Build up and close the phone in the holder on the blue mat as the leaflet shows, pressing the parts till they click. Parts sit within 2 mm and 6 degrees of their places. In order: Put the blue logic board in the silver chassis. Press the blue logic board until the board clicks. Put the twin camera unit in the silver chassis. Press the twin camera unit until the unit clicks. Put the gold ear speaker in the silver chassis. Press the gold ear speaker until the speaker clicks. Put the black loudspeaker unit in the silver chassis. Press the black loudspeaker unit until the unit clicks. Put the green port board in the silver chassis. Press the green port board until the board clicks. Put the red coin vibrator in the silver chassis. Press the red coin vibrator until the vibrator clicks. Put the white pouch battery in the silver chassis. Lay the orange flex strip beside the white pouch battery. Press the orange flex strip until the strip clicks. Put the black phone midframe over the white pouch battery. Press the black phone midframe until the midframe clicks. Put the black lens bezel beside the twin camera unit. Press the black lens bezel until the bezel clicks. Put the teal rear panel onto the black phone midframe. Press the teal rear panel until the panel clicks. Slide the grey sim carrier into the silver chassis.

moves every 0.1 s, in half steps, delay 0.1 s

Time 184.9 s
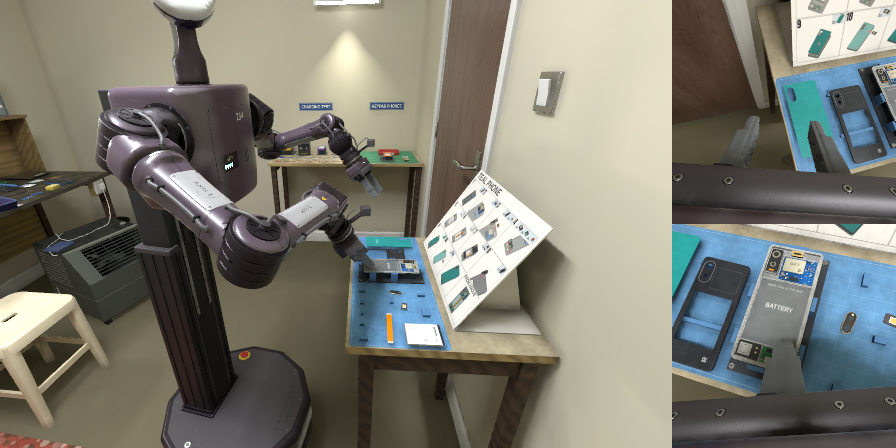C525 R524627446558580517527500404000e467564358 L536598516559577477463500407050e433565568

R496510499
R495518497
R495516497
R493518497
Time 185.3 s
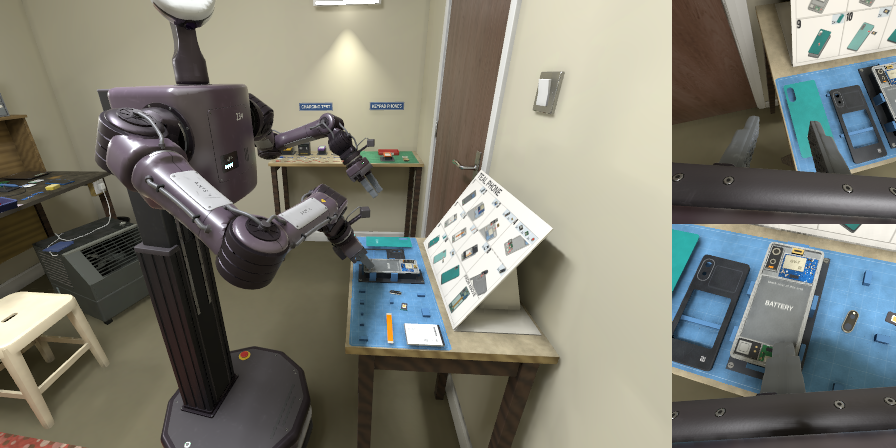C525 R524628446558580517527500404000e467564358 L536598516560577477463500407050e433565568

hold
hold
R497502496
R501488496
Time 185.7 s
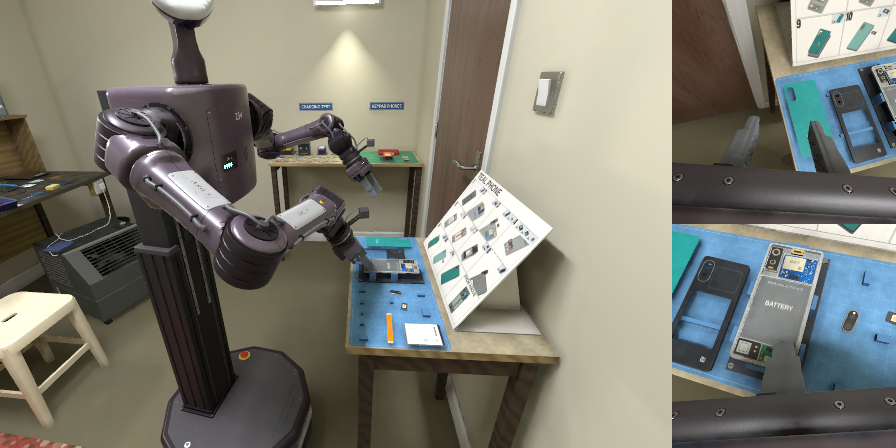C525 R524628446559579517527501404000e467564357 L536598516560577477463500407050e433565568

R507478482498502500500
R507472464500506498540
R511476439502510498540
R517484417502514498540
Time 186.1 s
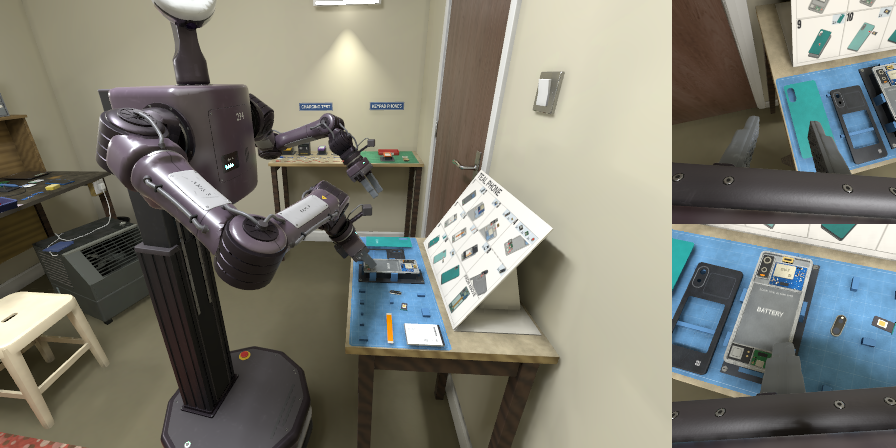C525 R525625442559579515525500403000e466563355 L536598516559577477463500407050e433565568

R522488404501516496540
R525492397499518496540
R527496395499518496540
R526500393501518494539
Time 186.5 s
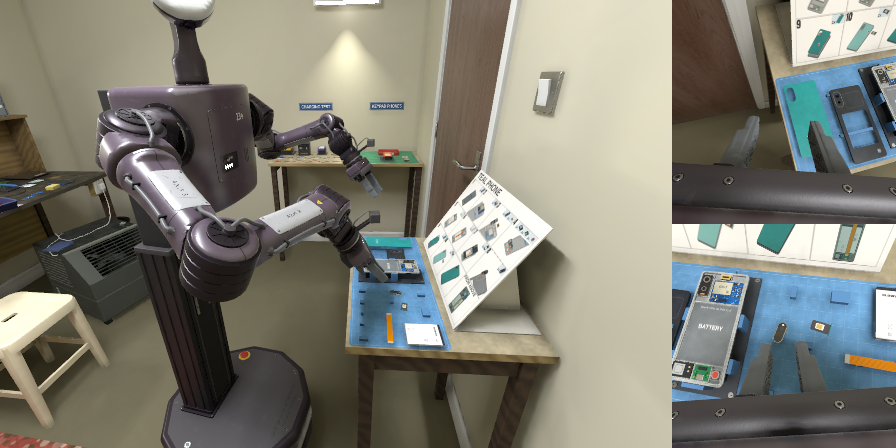C525 R530622422562578508514500401031e459559343 L536598516560577477463500407050e433565568

R527502395501516494500
R528504401501516496500
R526506414499514496500e477480476
R523508430499512496500
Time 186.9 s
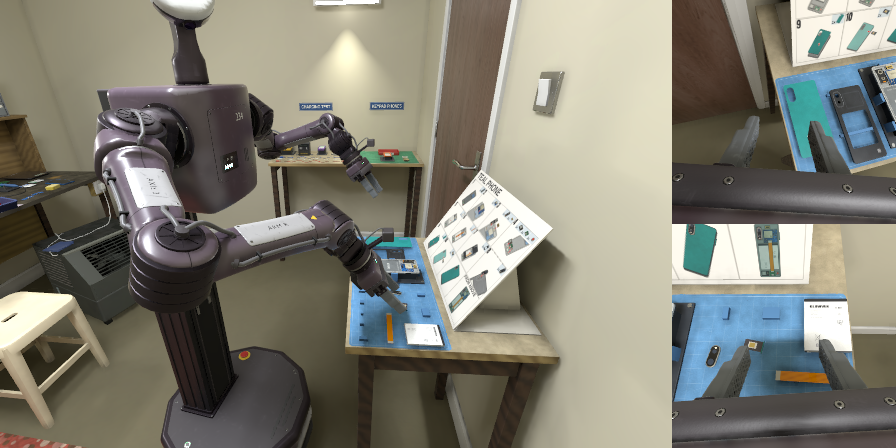C525 R537623400565576501501500400070e449555334 L536598516560577477463500407050e433565568

R519512452500510498500
R515512471502506498500
R508506486
R499502496500502500500
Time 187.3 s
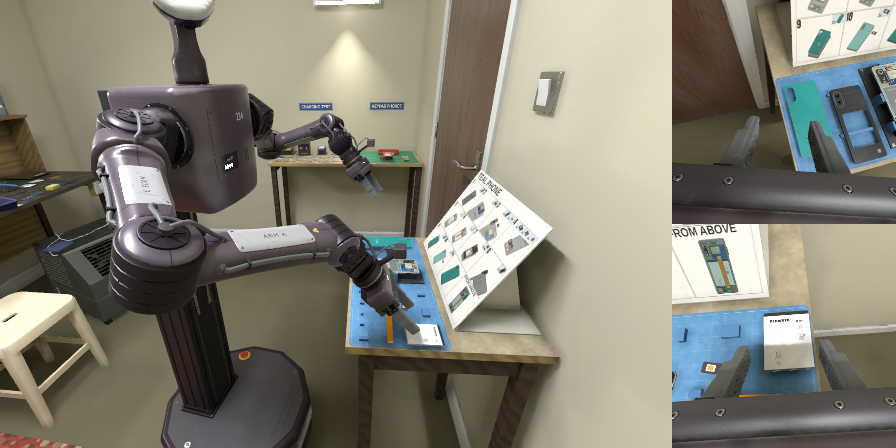C525 R541625388567574496494501400070e447553331 L536598516559577477463500407050e433565568

hold
R498498500
R500500500
R510512498
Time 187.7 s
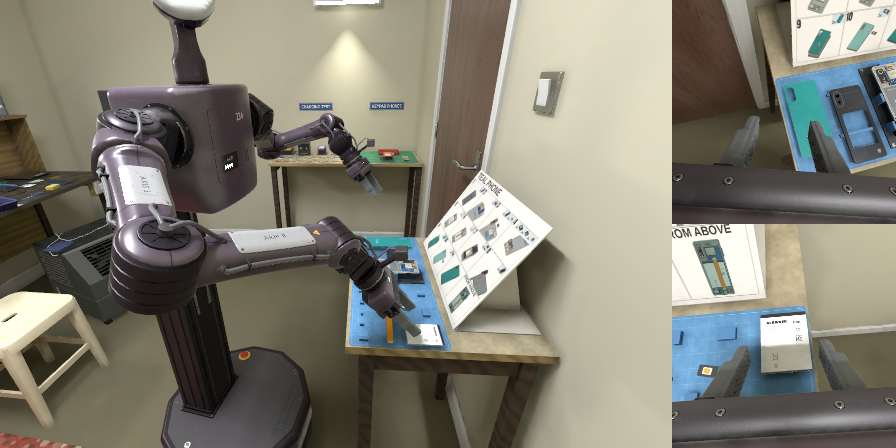C525 R542626388567574495493500400070e447553332 L536598516560577477463500407050e433565568

R522524498
R526528499
R524526497
R518520499
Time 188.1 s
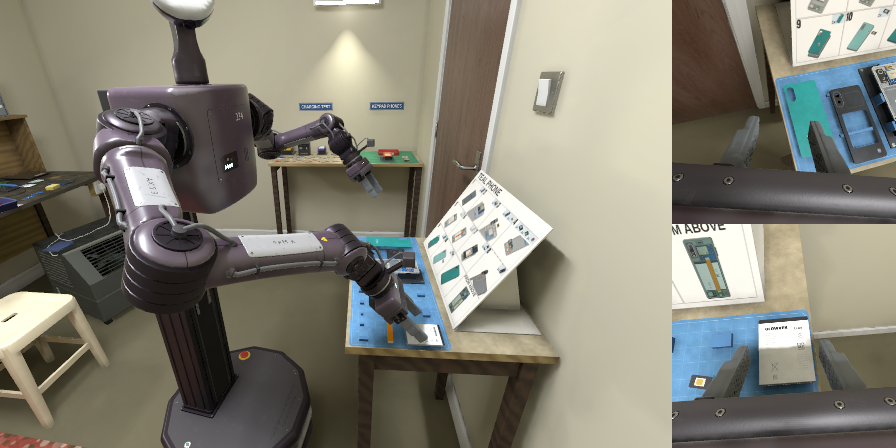C525 R546630388567574495493500400070e450555334 L536598516559577477463500407050e433565568

R512514498
R504506499
hold
hold
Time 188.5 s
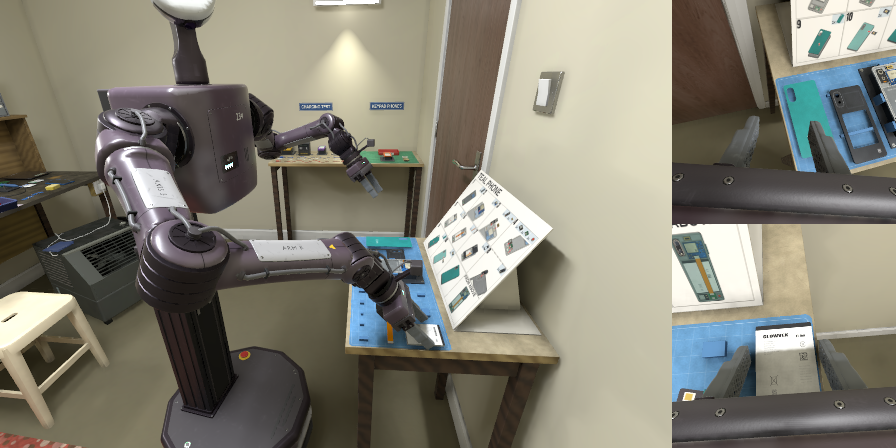C525 R549634387567574495493500400070e452557336 L536598516560577477463500407050e433565568

R498498498498500500497
hold
hold
hold
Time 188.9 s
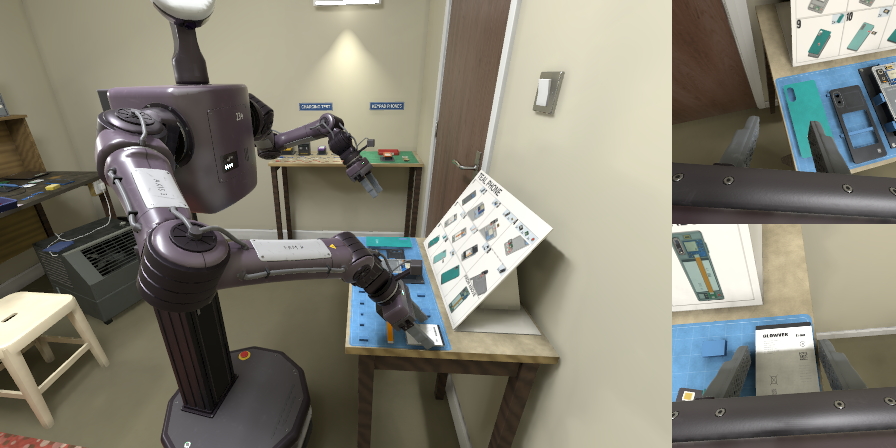C525 R549634387566575495493500400069e452557336 L536598516559577477463500407050e433565568

R498498498502500500497
hold
R498498498500500500497
hold
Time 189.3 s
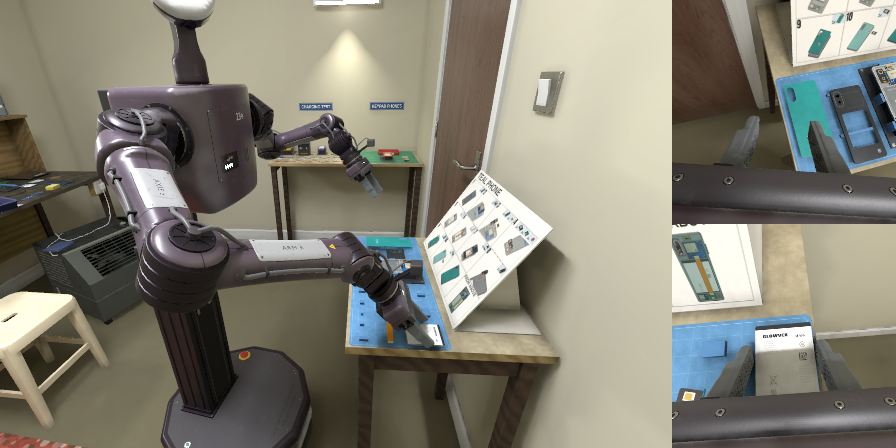C525 R549634387566575495493500400062e452556336 L536598516559577477463500407050e433565568

R498500498500500500497
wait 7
R495490507
R494482520
R492474542
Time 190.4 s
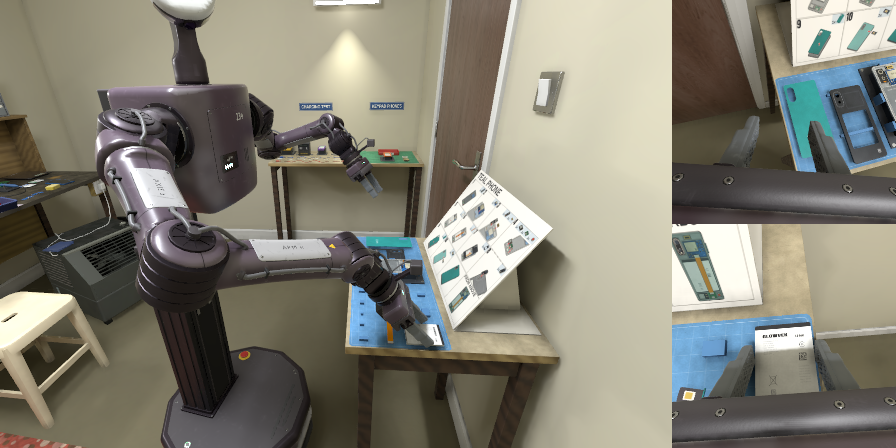C525 R549633388566575495493500400061e452556336 L536598516559577477463500407050e433565568

R487472560
R483474581
R479478594
R478482600
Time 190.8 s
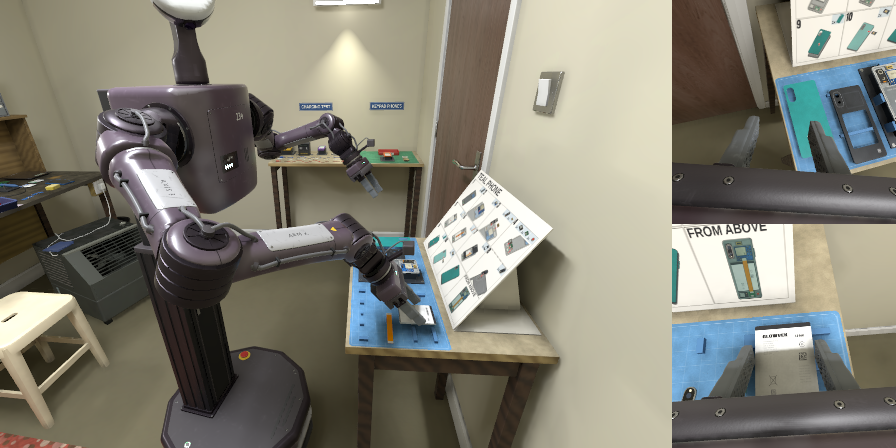C525 R547628401566575495493500400061e456558340 L536598516560577477463500407050e433565568

R478486598
R478488598
R478490598
R478492598
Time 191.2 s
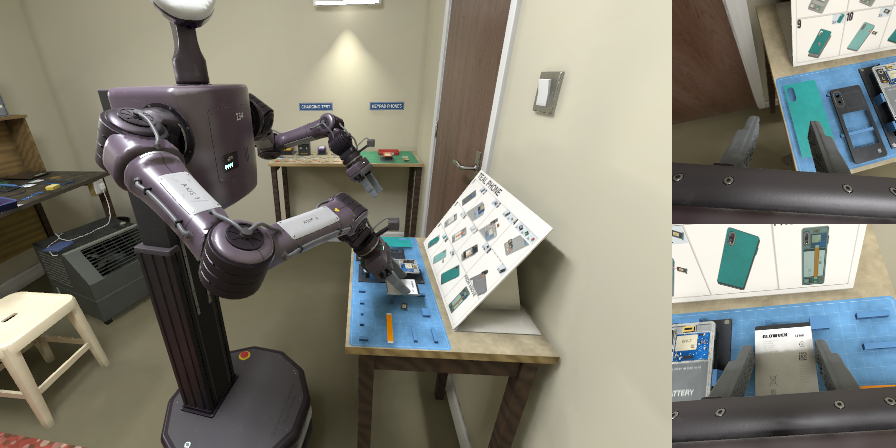C525 R543625420566575495493500400061e464565353 L536598516559577477463500407050e433565568

R481494593
R483498581
R484502566
R488504545
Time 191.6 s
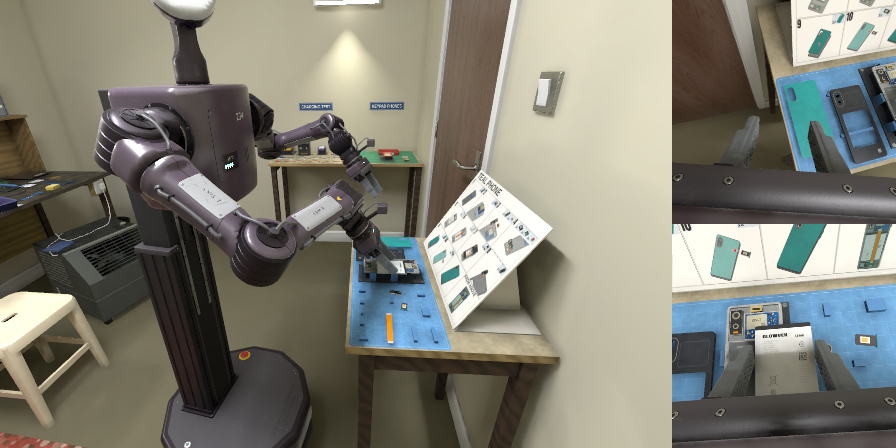C525 R539624443566575495493500400061e469571369 L536598516559577477463500407050e433565568

R491506528
R494504513
hold
hold
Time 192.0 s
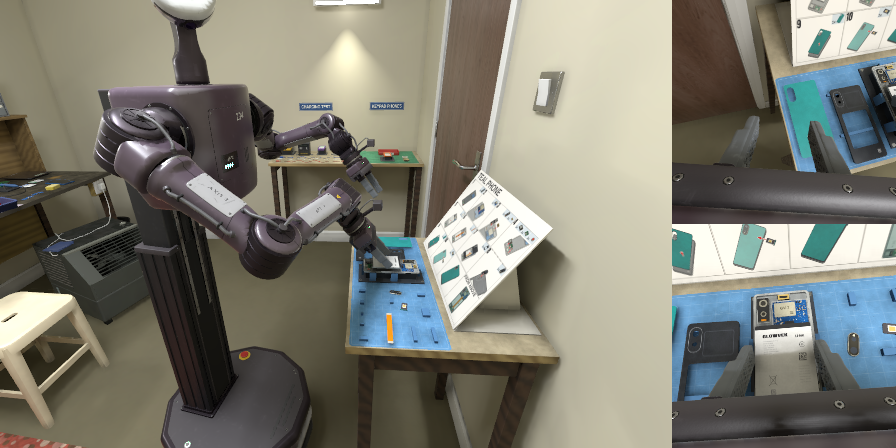C525 R537626451566575495493500400061e470572376 L536598516559577477463500407050e433565568

hold
hold
R498496498
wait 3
R498504498
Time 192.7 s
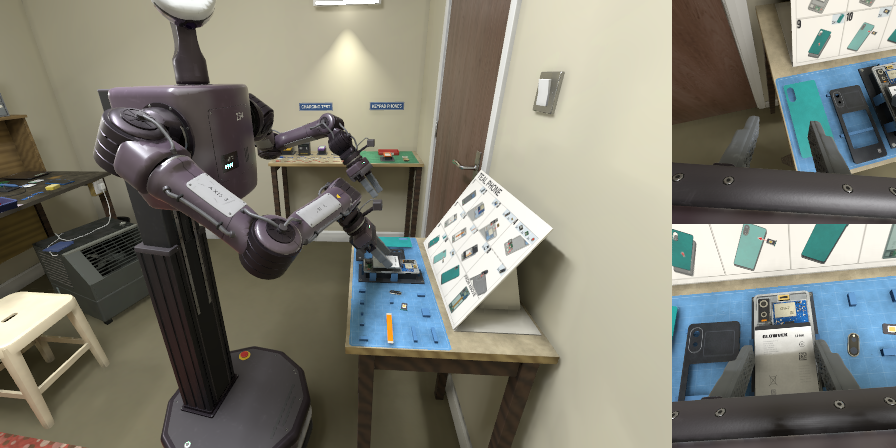C525 R537625451566575495493500400061e470572376 L536598516559577477463500407050e433565568

R498512498
R498512498
R498510498500500500507
hold
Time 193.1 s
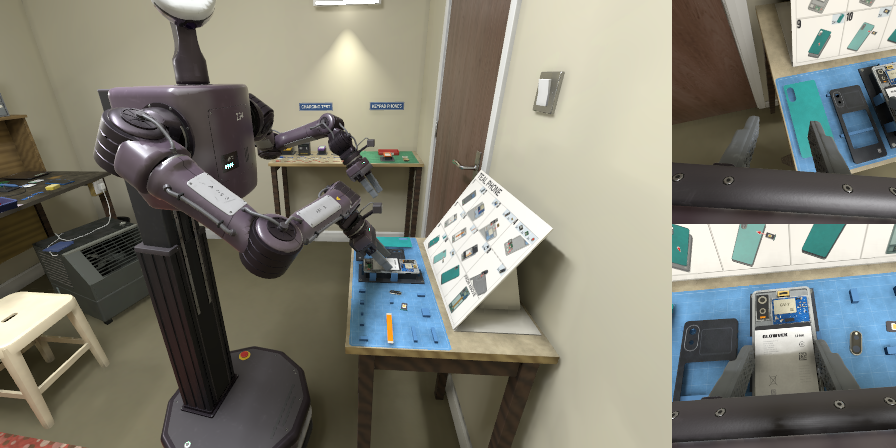C525 R537628451566575495493500400061e470572375 L536598516559577477463500407050e433565568

R498500498
hold
hold
hold
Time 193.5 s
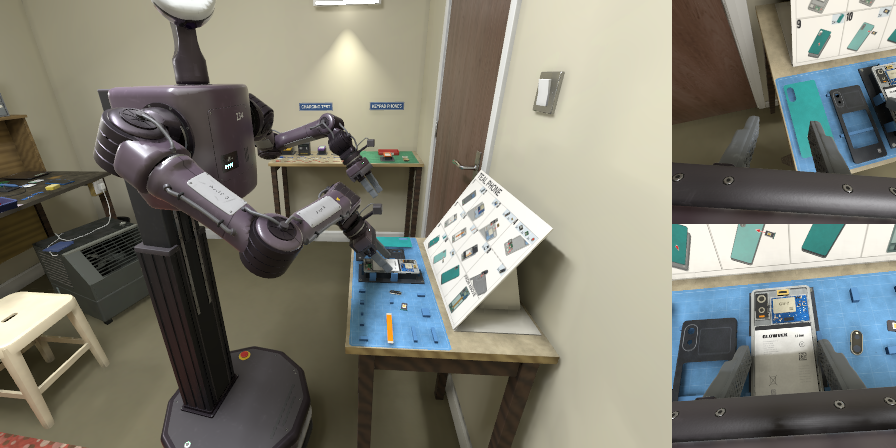C525 R537628451566575495493500400068e470572375 L536598516559577477463500407050e433565568

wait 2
R498490498
R497482496
R494472489
R489466476 L497498496500502500470
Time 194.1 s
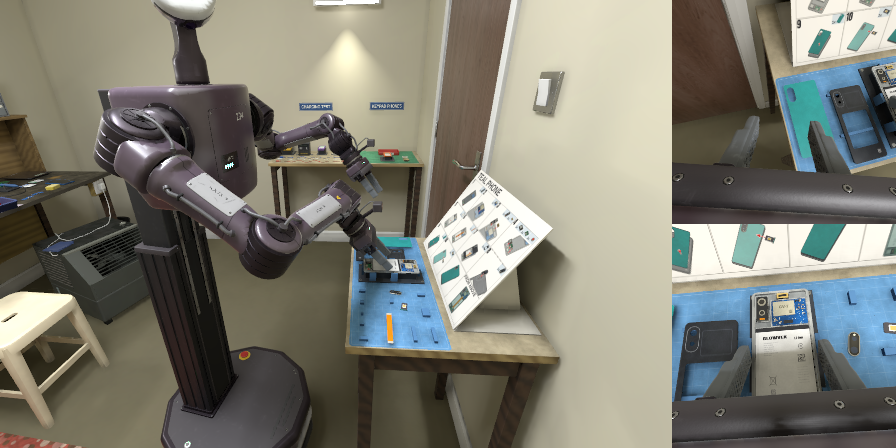C525 R537626450566575495493500400068e470572375 L536598516559577477463500407050e433565568

R481462453 L497500482500506500500
R471462432 L496504466500510500500
R465464415 L496506446502516500500
R464468407e441532448 L494510428502520502500
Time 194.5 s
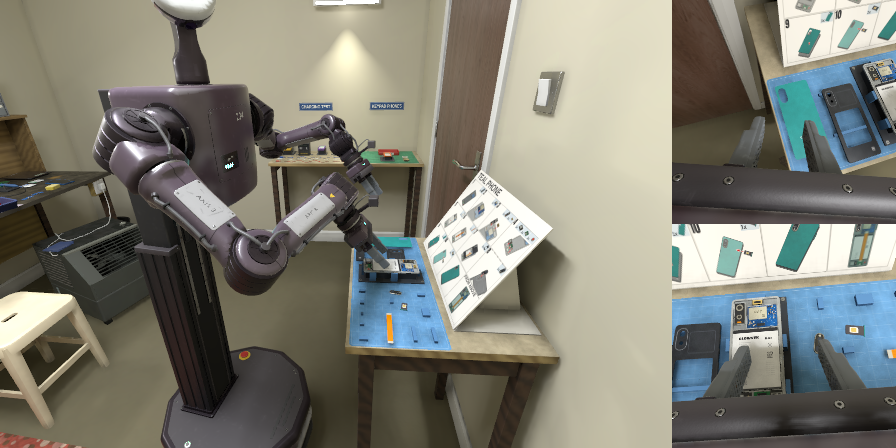C525 R532618439566575495493500400068e464576368 L536599511558577473458500409031e434564569

R463472403500502502500e436532451 L495514411502526502500
R462476406e442520452 L494516405504528501500
R469480422e455504456 L495512420504524501500
R476486439e467498464 L495510442502520502500
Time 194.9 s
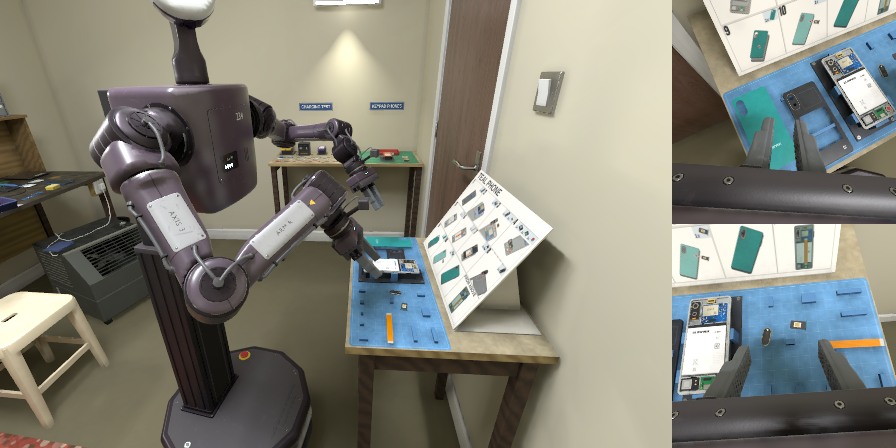C525 R524612419566575495492501400068e451581356 L535603492551579465441503419020e448555572

R478488447e473492464 L495510452500516502500e545498489
R475488446e473478452 L494510446500518502500e541554470
R470484428e465448423 L494512424502524502500e549582450
R465482411500502500500e446430409 L494514405504528501500e563582437
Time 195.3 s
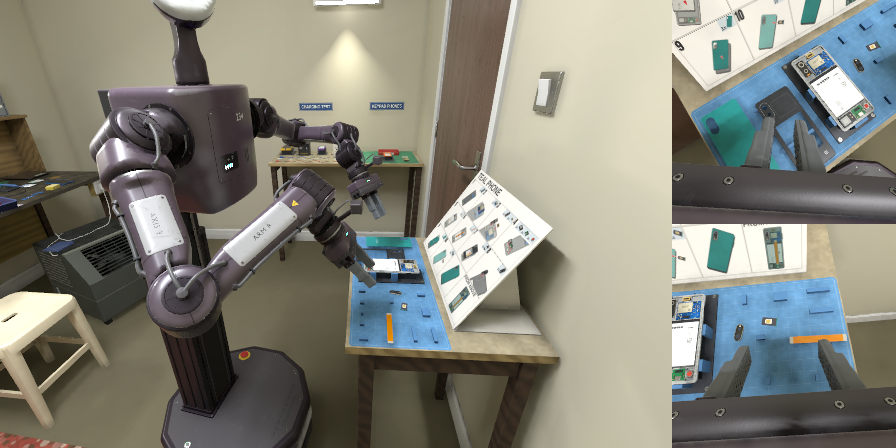C525 R519609406566575495492500400068e444579347 L534606480544580460430502428020e459554570

R461482402 L493516398505530503500
R461484402500500502500 L493516398505530503500
R461484402 L491518398502532502500
R459484404500502500500 L491518402502532502500e566518428
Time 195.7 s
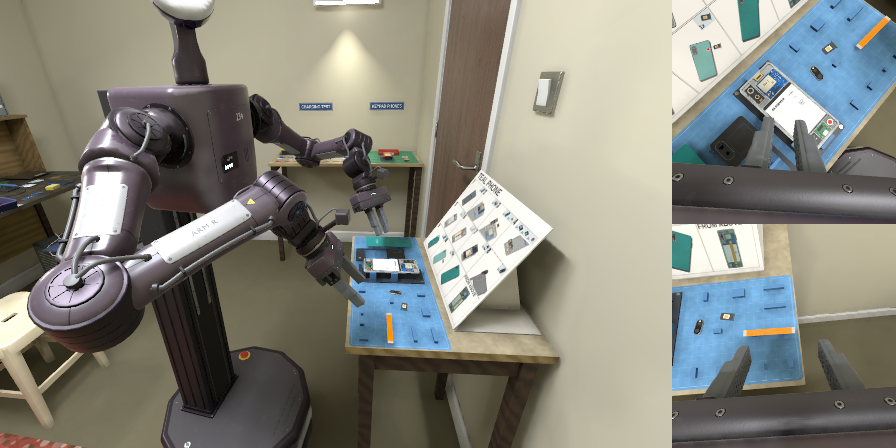C525 R511606385565576495491500400068e427564328 L533610458533582453416503446020e473570554

R459482404500502500500 L494518403505530503500e570502430
R461484404 L496518403505530503500e562504421
R461486402 L493520401502530502500e556498420
R461484402 L492520404502530502500e552496419
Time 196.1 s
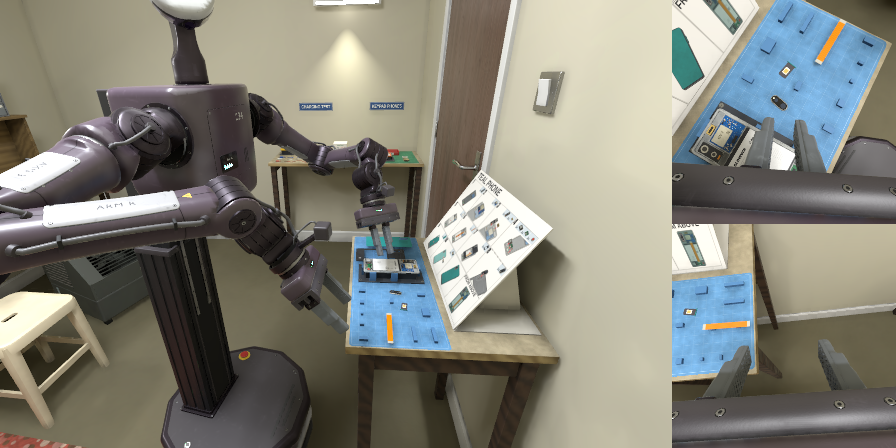C525 R503603364565576494491500400068e403541318 L532614435519584450405502468020e487573537

R461484404 L492520406504530501500
R464486409498502500500 L495522407505530503500
R469488422 L495522411503528504500
R474490438 L494520416502526502500
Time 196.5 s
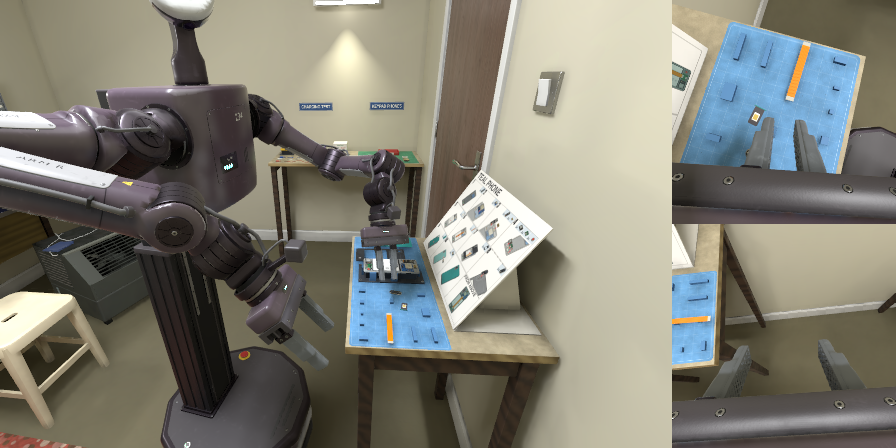C525 R495600343564576493490500400068e388514323 L531620414505586450400501491020e497572518

R479492455 L495518430502524502500
R484494470500500500500 L493516444502520502500
R491496487 L495516462500514500500
R498498498 L497512476500508500500
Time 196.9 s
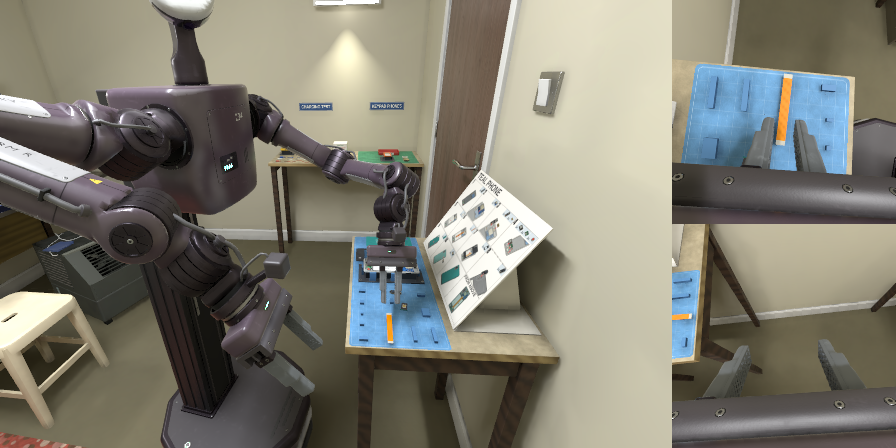C525 R491599334564576494490500400068e383505327 L530624399496587452400500508020e501569500

L498504490
R498498502
hold
hold
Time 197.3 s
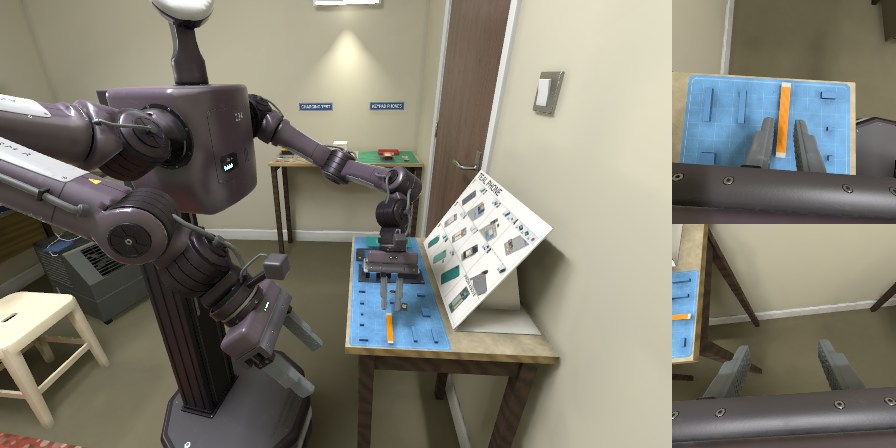C525 R491599333564576494490500400068e383505327 L530625396494587452401499510020e501568496

hold
hold
R499498504 L499500504
R499498506 L499500506
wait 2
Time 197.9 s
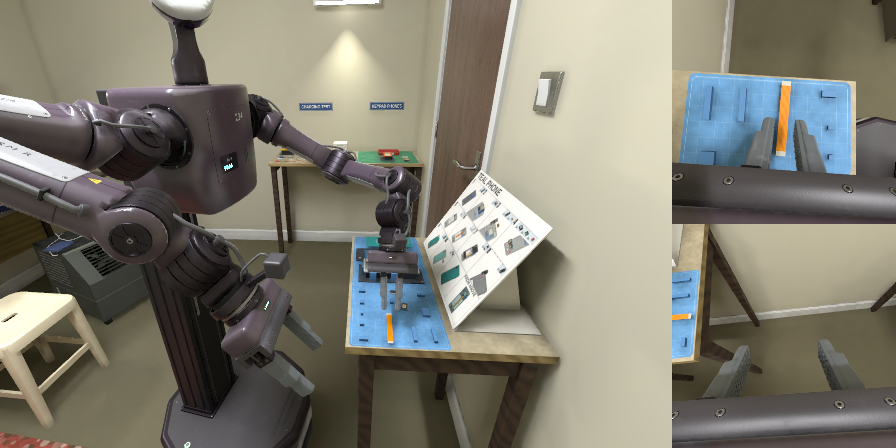C525 R491599334564576494490500400068e383505327 L530626397495587452401499510020e501569497

L498500500
L497514493
L495528485
L495534483498502498500
L497532484
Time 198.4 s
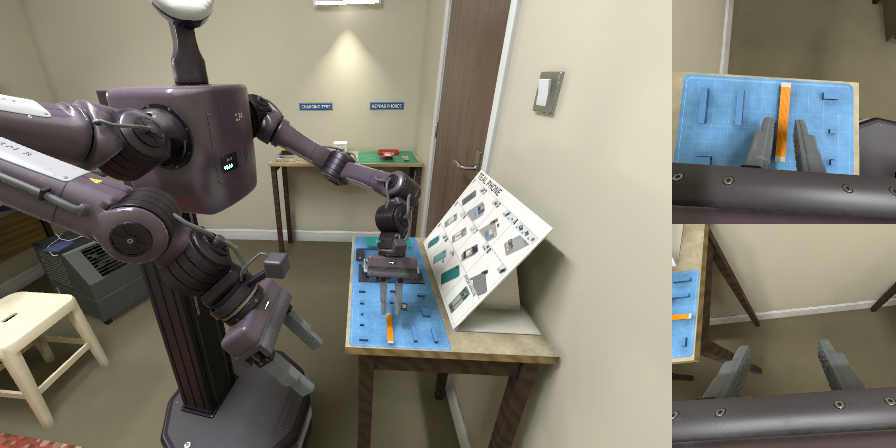C525 R491599334564576494490500400068e383505327 L530629395494587452401499510020e501569495

L495526487
L496516491
hold
hold
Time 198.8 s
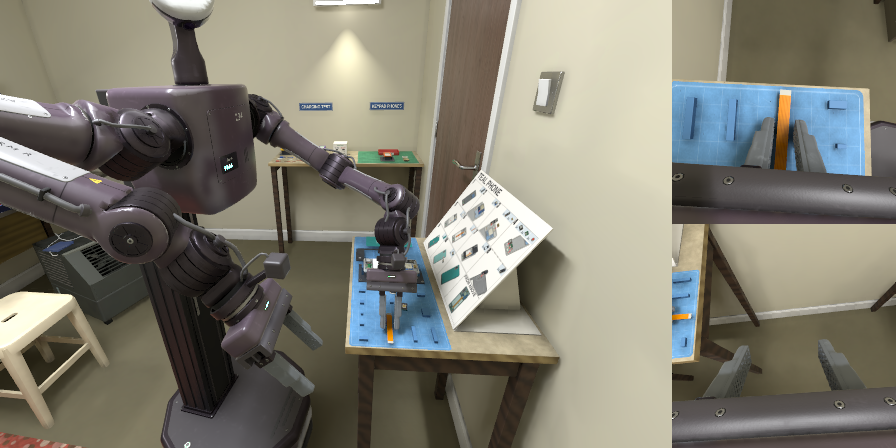C525 R491599334564576494490500400068e383505327 L529635392494587451401500511020e499571492

L498498502500500500497
L498498502500500500496
hold
hold
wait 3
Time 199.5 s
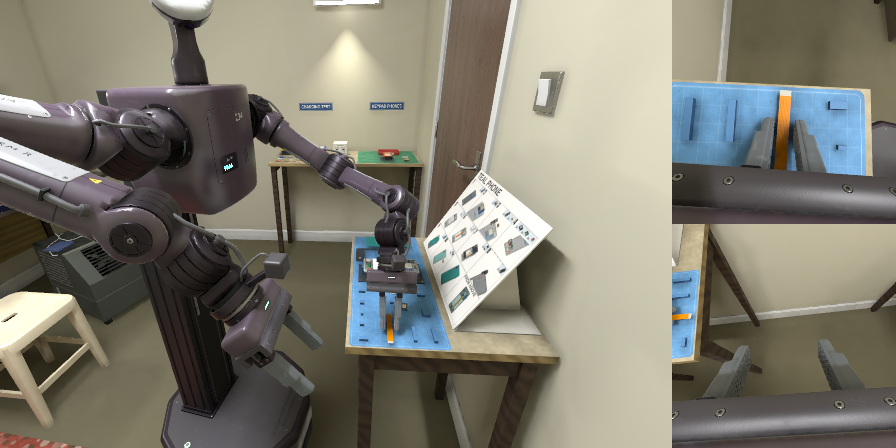C525 R491599334564576494490500400068e383505327 L529635391494587451401500511020e499571492

hold
L498498502500500500497
hold
L498498502500500500497
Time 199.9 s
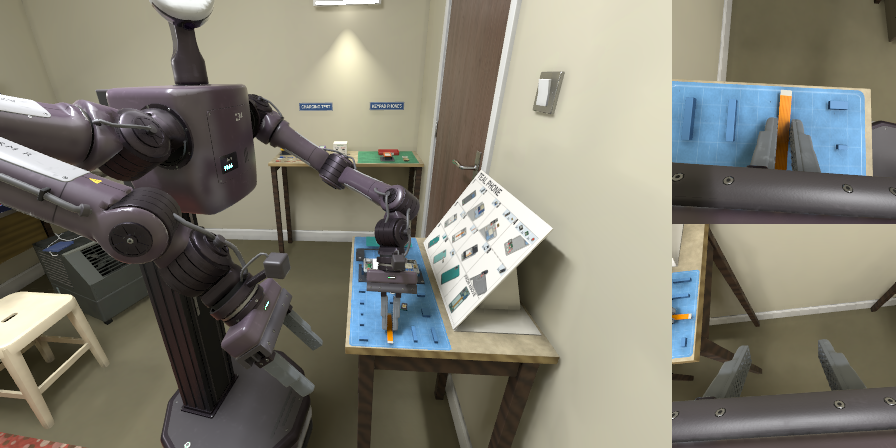C525 R491599334564576494490500400068e383505327 L529635391494587451401500511012e500571492

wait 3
L499492506500496500500
L500484512500492500500
L500480520500486500500
L503482528500478500500
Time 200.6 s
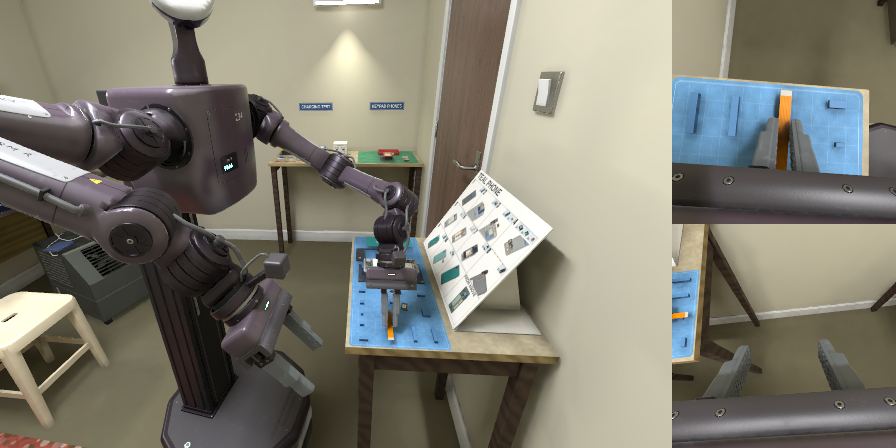C525 R491599334564576494490500400068e383505327 L529633393497587451400500507011e500571493

L504482534498472500500e487520537
L504484540500468500500
L504486544500466500500
L504488544500464500500
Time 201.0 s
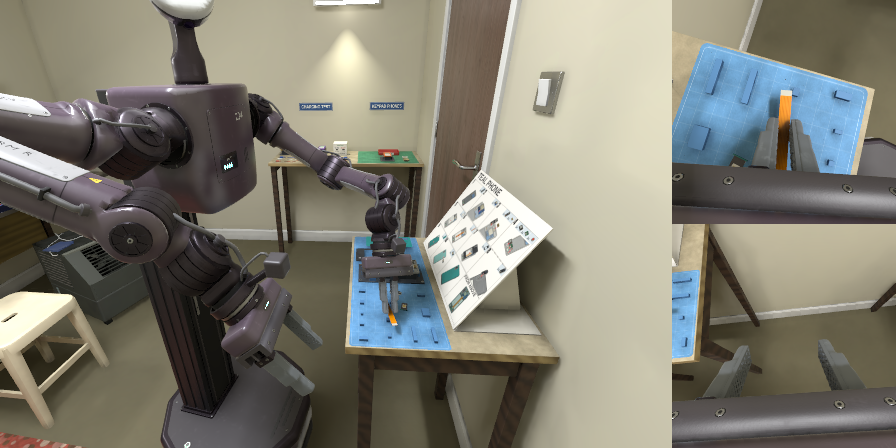C525 R491599334564576494490500400068e383505327 L531630400507587452401500485011e497574502

L505488546500464500500
L507490546500464500500
L507492546500466500500
L504492544500466500500
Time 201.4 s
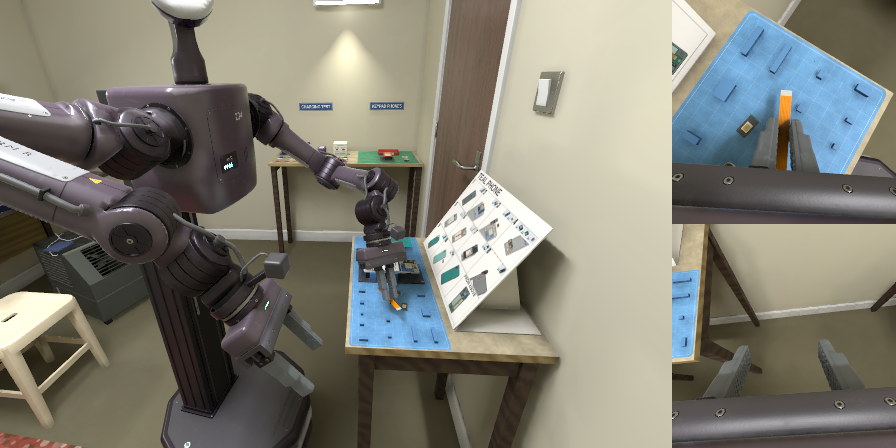C525 R491599334564576494490500400068e383505327 L532628410520587455409500458011e494577511

L505490546500464500500
L505492546500464500500
L505494546500466500500
L505494546500466500500
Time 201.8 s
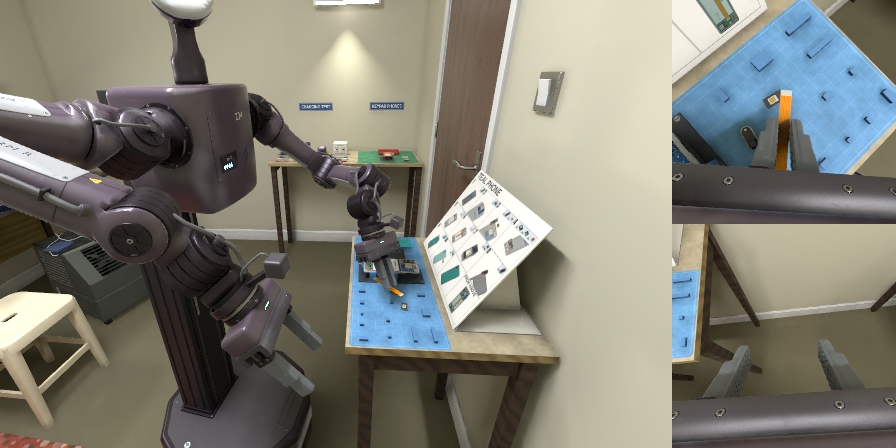C525 R491599334564576494490500400068e383505327 L533626420531587462424499435011e492579517

L505494548500464500500
L505494548500464500500e487512507
L505494546500466500500
L505496546502466500500
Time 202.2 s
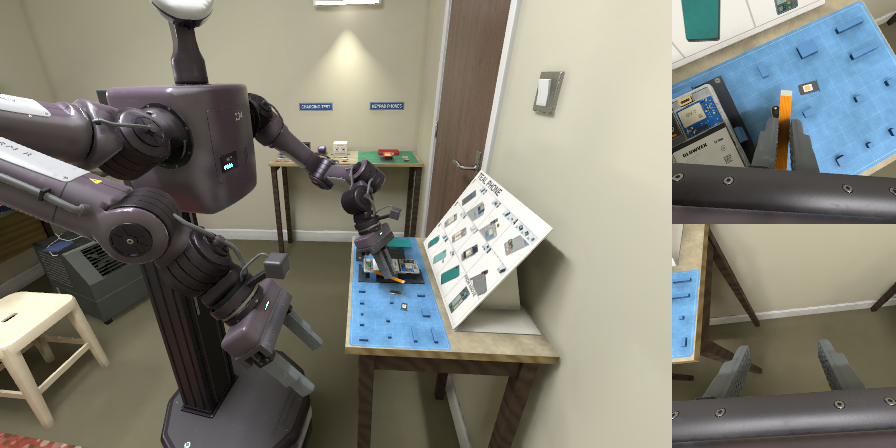C525 R491599334564576494490500400068e383505327 L535625430540587472444499417011e489581521

L505496548502464500500
L503498546500464500500e500498502
L502498544500466500500e518480507
L504498544500468500500e548440515
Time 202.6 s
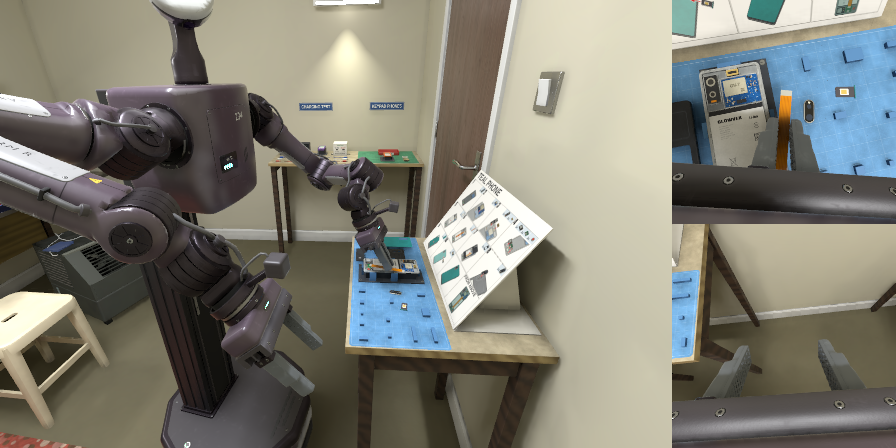C525 R491599334564576494490500400068e383505327 L536624440546587484468499405011e487582522

L504502540500472500500e556424518
R498498502 L503504536500476500500e543432510
L501506524500482502500e527458501
L499504516500486502500e515478495
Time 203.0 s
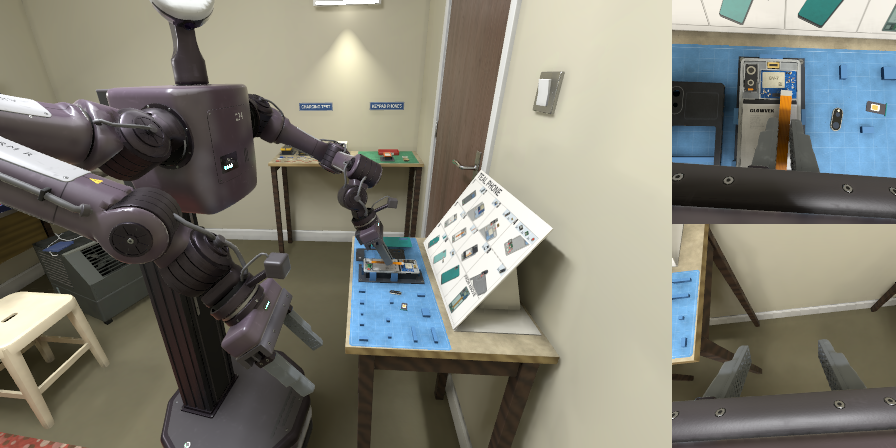C525 R492599334564576494490500400068e383505327 L537625448549587493488500401011e497568526

L498502509e507490497
L498500502
hold
hold
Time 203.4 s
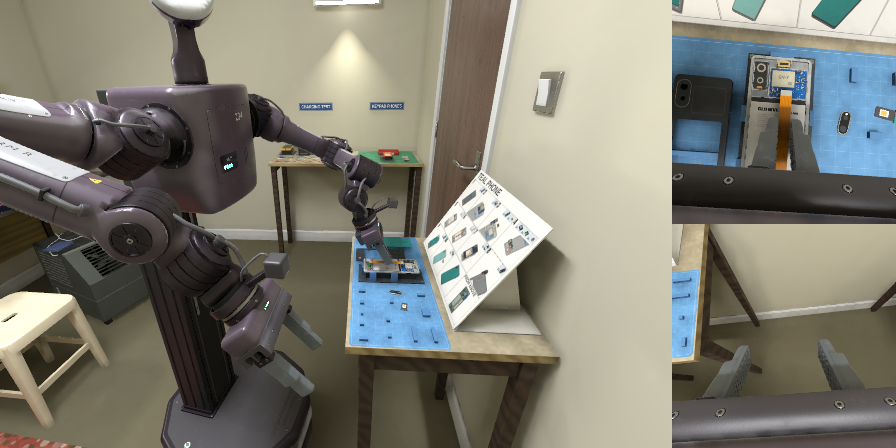C525 R491599334564576494490500400068e383505327 L537626449548587496492500400011e499565526

hold
hold
L498498500
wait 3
L498506502e502496500
L500512502e504492501
